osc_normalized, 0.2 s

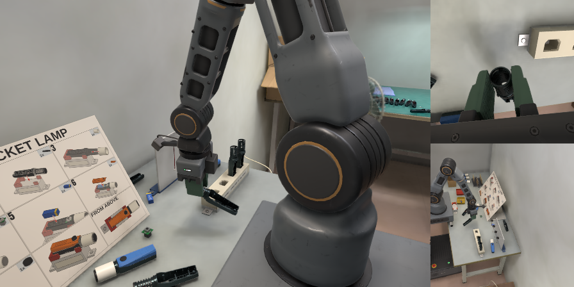R 346 -131 127, 7 -17 -98, 17 -97 18, 24. Base. Camera 47 375 490, 41 -82 -40, -90 -44 0

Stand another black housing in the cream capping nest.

[0.012, -0.138, 0.065, -0.026, -0.211, -0.007, 0.57, 0.000, 0.000, 0.000]
